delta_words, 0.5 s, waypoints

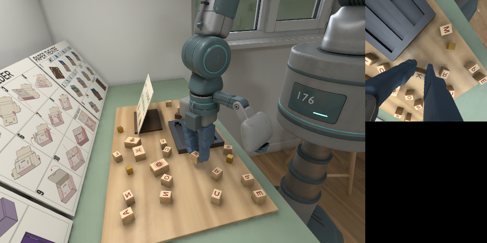R 40 330 385, 0 100 -1, 68 0 -73, 23. Base. Camera 381, -2 51 86, 100 4 0

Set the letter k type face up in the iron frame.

R left 26 up 23 away 76 tipnear 2 ccw 43 tipright 4 close 9 B500500500
